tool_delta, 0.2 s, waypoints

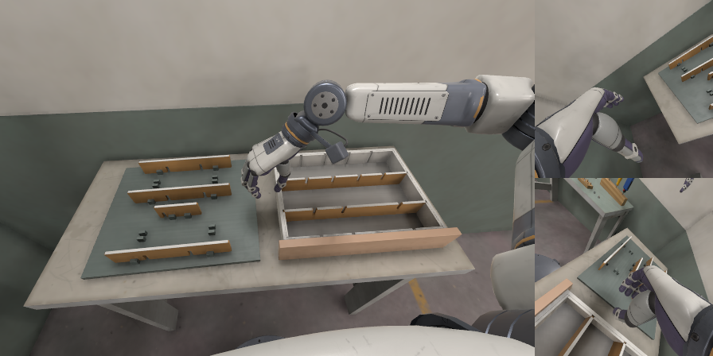R 0 404 309, -2 100 -2, -97 -2 -25, 32, tips 15 23 124, 22 70 125, 4 70 126, -13 71 122, -27 72 109. L -556 204 139, 0 100 0, 19 0 -98, 96, tips 15 12 123, 21 -106 124, 4 -106 125, -13 -107 122, -28 -104 102. Base. Head -11 50. Camera 1353, 0 76 65, 100 0 0

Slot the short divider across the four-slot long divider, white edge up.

R490541501500498532501t500500500i500500500m500500500r500500500 L500500500 B500500500 E501500
